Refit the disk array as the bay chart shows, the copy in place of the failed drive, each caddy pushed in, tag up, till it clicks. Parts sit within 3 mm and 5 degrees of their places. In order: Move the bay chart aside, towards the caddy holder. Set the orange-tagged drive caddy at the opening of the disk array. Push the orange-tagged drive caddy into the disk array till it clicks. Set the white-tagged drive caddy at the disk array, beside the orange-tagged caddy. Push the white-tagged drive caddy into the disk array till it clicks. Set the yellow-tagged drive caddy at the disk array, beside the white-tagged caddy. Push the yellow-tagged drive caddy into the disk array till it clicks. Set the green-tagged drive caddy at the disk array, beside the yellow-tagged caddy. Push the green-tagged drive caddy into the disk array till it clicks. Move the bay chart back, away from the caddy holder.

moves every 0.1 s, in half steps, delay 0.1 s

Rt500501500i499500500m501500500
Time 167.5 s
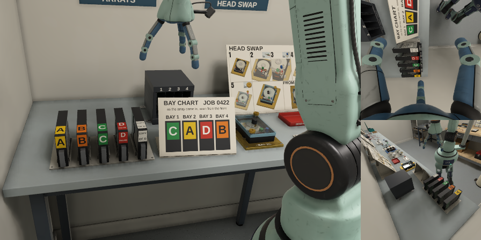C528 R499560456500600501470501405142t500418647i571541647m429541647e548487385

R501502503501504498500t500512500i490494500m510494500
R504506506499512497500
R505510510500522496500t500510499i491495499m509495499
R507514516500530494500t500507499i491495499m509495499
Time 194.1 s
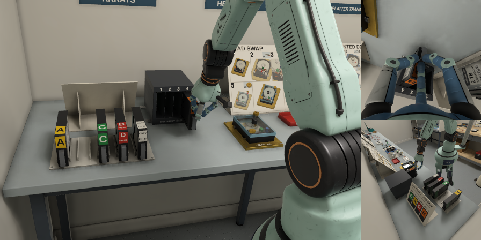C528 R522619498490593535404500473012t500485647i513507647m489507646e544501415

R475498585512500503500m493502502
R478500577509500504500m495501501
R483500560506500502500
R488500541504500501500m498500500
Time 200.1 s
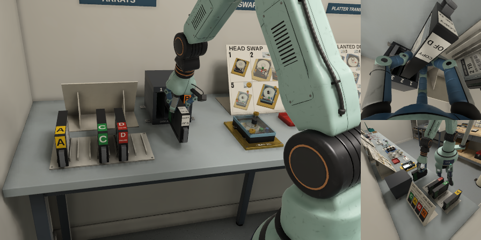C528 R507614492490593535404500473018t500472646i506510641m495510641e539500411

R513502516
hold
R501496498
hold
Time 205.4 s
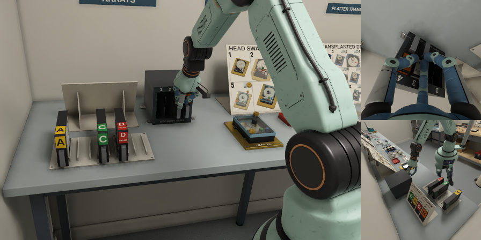C528 R509618515488590542404500472012t500485647i517507648m507507639e538510424

R488506541m468503511
Ri494500498m461504512
R491506535498504499500m456504513
Rt500499500m452505513
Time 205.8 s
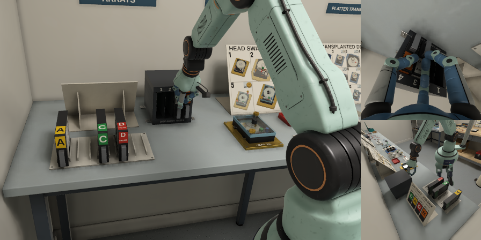C528 R508618516487590543404500472015t500486646i520506648m510507637e538511425

Rm447506513
R493504523m443507513
R499502504m439508513
R502496479t500488500i505507499m431512507
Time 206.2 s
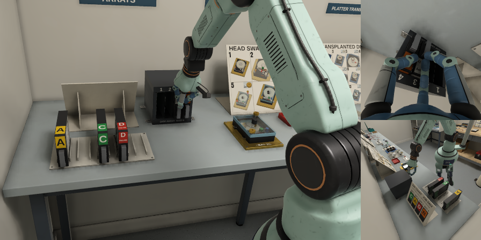C528 R509618514487589543404500471011t500485646i515507647m500508642e538509423

R500486457t500484501i511509500m434512502
R480472447t500487500m446510497
R451464449m463507496
R431458451494502498500m484504498
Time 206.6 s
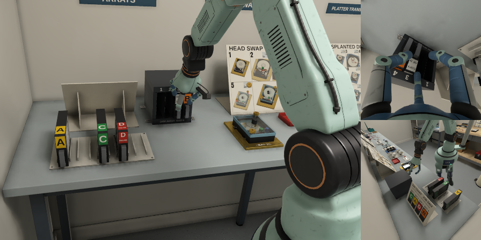C528 R502612503488590542404500473067t500470647i526515647m438517645e538502414

R419454449494500498500m522497502
R415454447494500500500m532495502
R413460449m528495501
R409470447496500499500m517500499
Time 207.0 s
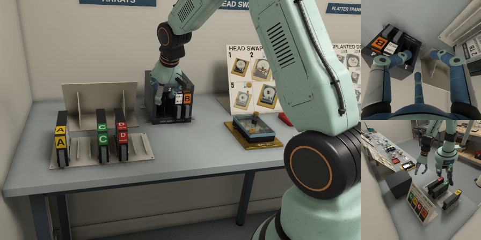C528 R486603493489591540404500473050t500470646i526515647m465514647e533500406

R407478446496500499500
R405486446
R405494447497500501500m502500500
R405498447496500500500
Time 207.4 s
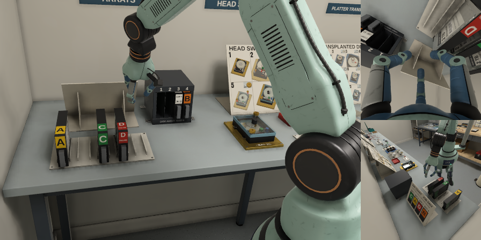C528 R463600480490592538404500474045t500470646i526516647m473516646e526502402

R403500445
R405502446496498499500
R405506446
R407512446497500501500
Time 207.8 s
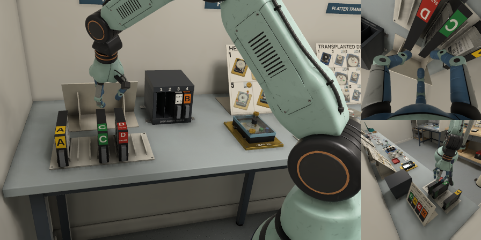C528 R442601468491593536404501473045t500469646i526516647m473515646e515508400

R407516446497500501500
R410520450
R414524451498500499500
R428524459496500500500
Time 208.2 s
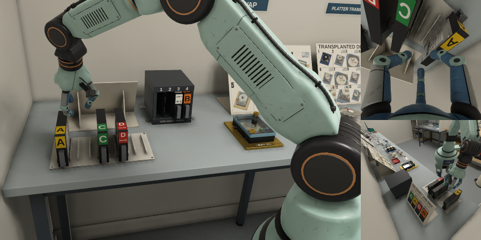C528 R425604458491593534404501474045t500469646i526516647m474515646e503519398

R445520470
R468512483
hold
hold
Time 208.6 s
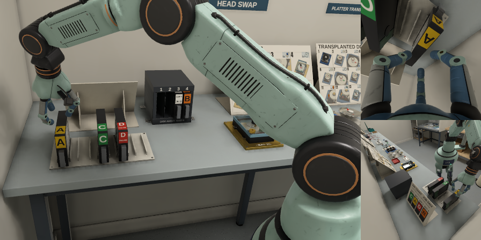C528 R417607453491594533404500473045t500469646i526516647m474515646e498525398

R502500501
hold
R499510504
R496526511
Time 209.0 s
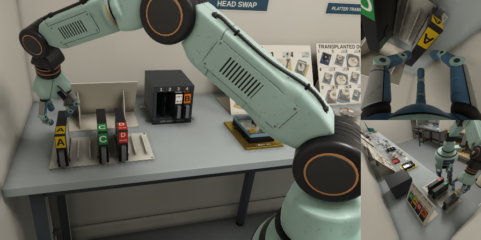C528 R417608454491594533404500473045t500469646i526516647m474515646e498525398

R496540516
R496546516
R495542513t500512500i489493500m510494500
R496538511
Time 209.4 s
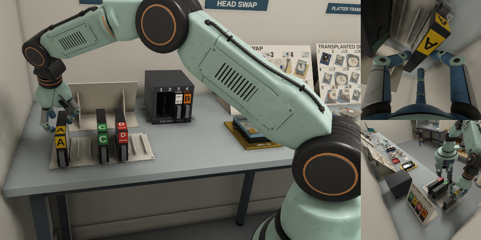C528 R416618457491594533404500473037t500473647i522514648m477514647e495531400

R497526507t500499500i489493500m511494500
Rt500514493i487490491m513490492
R500504500t500529484i475482479m525482480
Rt500541475i468478468m531478470
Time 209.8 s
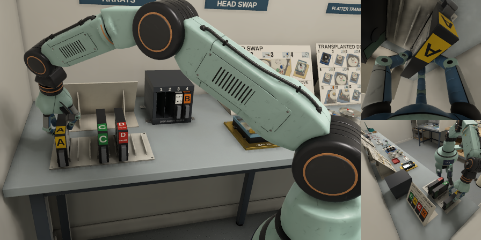C528 R415621458491594533404500473022t500472647i509511643m490511643e495533401

Ri477478477m523478477
R500486500t500541474i482476482m518476482
R500464500t500538477i483475482m517475482
R500432500t500539477i484474482
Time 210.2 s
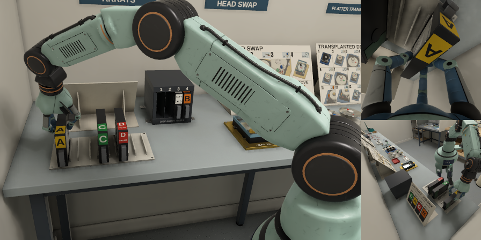C528 R415618458491594533404500473018t500473646i505511641m494511641e495532401

R500408500
R508392501t500539476i485474481m515474481
R521390506i486474482m514474482
R543406517
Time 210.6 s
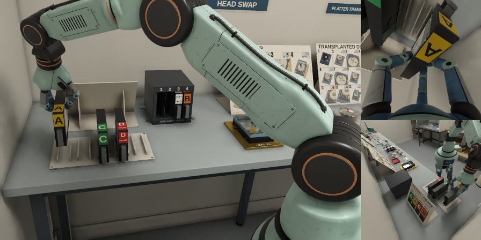C528 R417597459490594533404499473018t500472647i505510641m494510641e500524400

R569434527t500540475i487473483m513473483
R588462533t500539477i476479474m524479475
R599480537
R601492538503500499500
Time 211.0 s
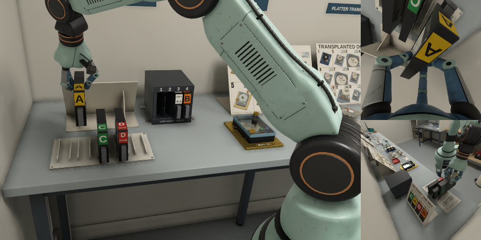C528 R435588466490594533404499473018t500473646i505511641m495511641e513510399

R601496538
R601500538
R603506538
R601516538
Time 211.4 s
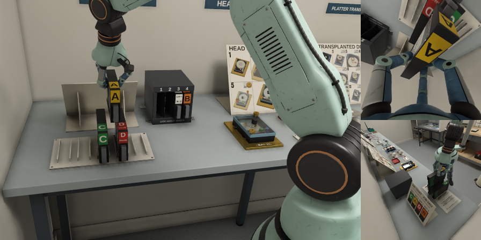C528 R460590475490594534404500473018t500473646i505511641m495511641e525501399

R598524536
R594532535503500499500
R592540534
R588548533
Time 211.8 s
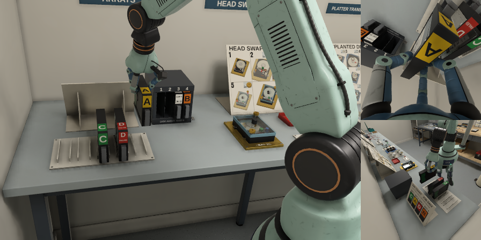C528 R481599483490593535404500473018t500473646i505511641m495511641e533497401

R586554532
R585556531
R577554528
R560544528
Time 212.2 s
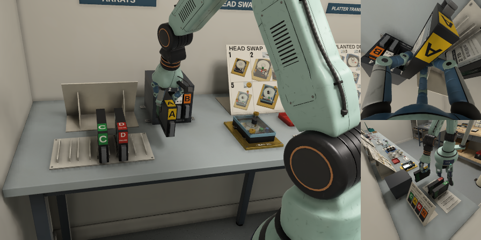C528 R498611489490593535404500473018t500473646i505511641m495511641e536499407

R535532531
R516520524
hold
R502496501502502501500
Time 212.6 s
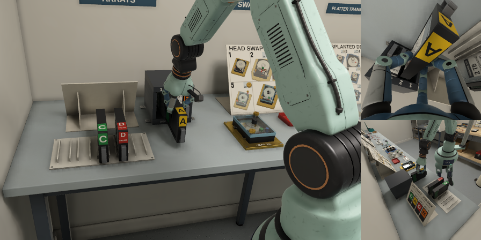C528 R501616494490593535404500473018t500473646i505511641m495511641e536501412

hold
hold
R496496509
R493496517497502501500
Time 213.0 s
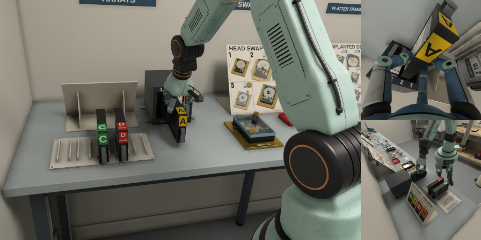C528 R501615494490593535404500474018t500473646i505511641m495511641e536502412

R495496519
R495498519
R495496519
R495496517
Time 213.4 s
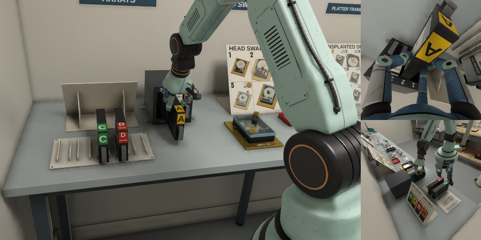C528 R500616499490593534403499475018t500473646i505511641m495511641e535504415

R494498521
R491496529
R489496532
R490496531
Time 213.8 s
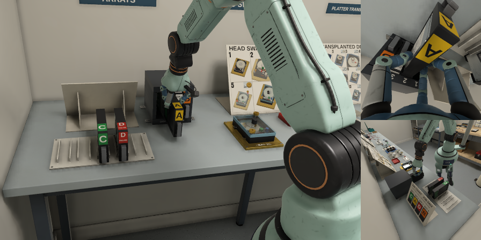C528 R498616505490594534403499475018t500473646i505511641m495511641e534507419

R495496517
hold
hold
hold
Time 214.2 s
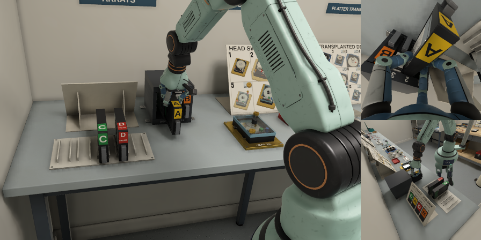C528 R498616507490593534403499475018t500473646i505511641m495511641e534509420

hold
R500500500t500530485i480484482m519482483
Rt500511496i493493495m507493495
Rt500499500i501500500m499500500
Rt500497500i503501500m497501500
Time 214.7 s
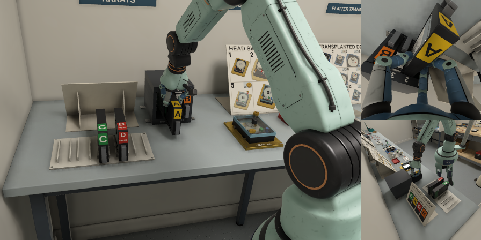C528 R498616507490593535403499475019t500472647i506511641m494511641e534509420

Rt500496500i504502500m496502500
Rt500495500i514504503m486504503
Ri518504504m481504504
Rt500500499i514503504m485502504
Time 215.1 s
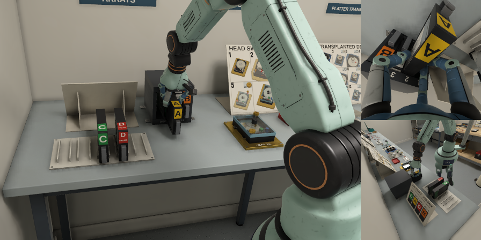C528 R498616507490593534403499475033t500466647i514514643m486514643e534509420

R501496498t500503499i508501502
R501478492t500504500
R505460483t500505501i497497501m503497501
R514454465t500511501i492494501m509494501
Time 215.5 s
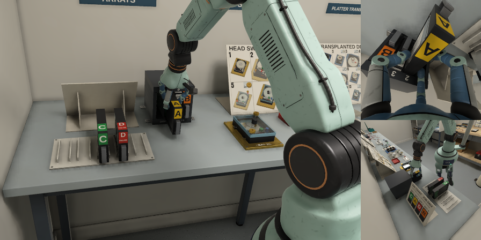C528 R498613506490593535403499474044t500469646i525515646m474515646e535506418

R522458450t500501500i491494501
R529472436498498499500t500500499i493495500m508496500
R536488424496498499500t500512496i488493494m512493494
R540502421t500506500i496498500m504497500
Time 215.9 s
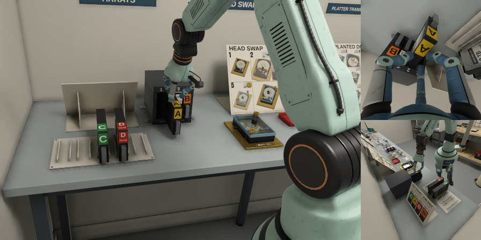C528 R503605494490593534404499474027t500473646i516509647m484510647e540497406

R537514427497498497500t500508500i497499499m503498499
R527536442t500511494i483490490m517490490
R515556461t500503501i501500501m499501501
R504558489t500505498i494496497m506497497
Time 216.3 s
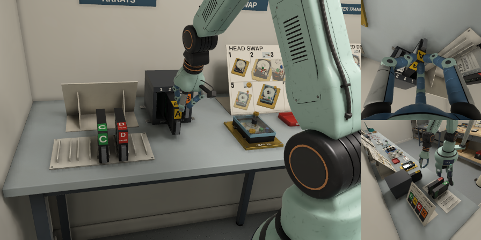C528 R510612479490594533404500473001t500488643i506502642m494502642e542494401

R498546510t500513493i483492488m517492488
R492528525t500500501i500501500m500501500
R489510534t500495504i507506504m493505504
R485502548502500501500i508506505m492506505
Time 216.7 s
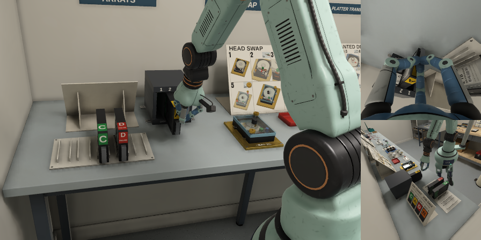C528 R509619482491594532404500473001t500489644i507503643m494503643e539498408

R481500564506500502500i505504503
R477502579507502503500m491503503
R477500586509502504500m493502502
R476498583512500503500m494502502
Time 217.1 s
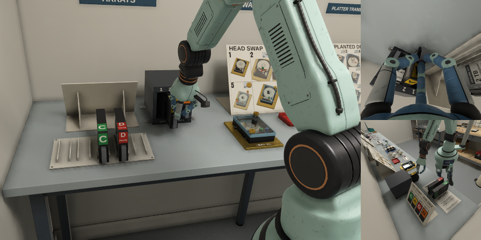C528 R505619499489592537404500473013t500485647i513507647m488508646e536504416

R476498577510500502500
R483500560506500502500
R488500541504500501500m498500501
R491498533m491500503
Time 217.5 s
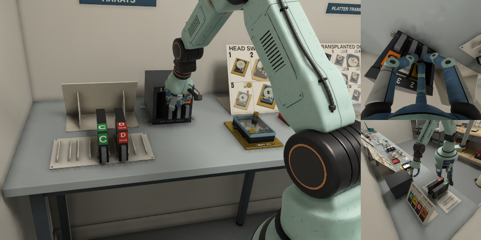C528 R501619511488590541404500473010t500485647i513508647m495509644e535509422

R491502535m484500505
R489506539m478501507
R488506541m472501509
R490506537m464502512
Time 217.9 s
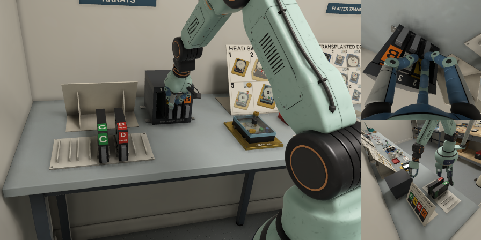C528 R500618514487589543404500472015t500485647i519507648m509507638e534511424

Ri494500498m459503512
Rm454504513
Rm450504513
R491506533m445505512
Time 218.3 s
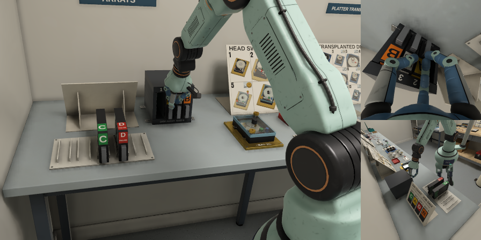C528 R501618514487589543404500471015t500485646i519507648m509507638e534511424

R496504516m441506512
R501500492t500494500i499503499m435508510
R502492467t500484500i510508499m430512504
R495478447
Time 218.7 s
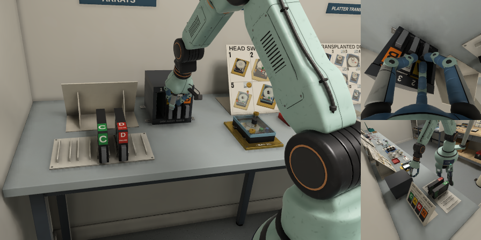C528 R502618508487589543404500472025t500479647i518510647m481510647e535507420

R469462443494504500500m453509497
R445456444m470504496
R428454442493502497500m503499500
R423456438493500497500m528497502
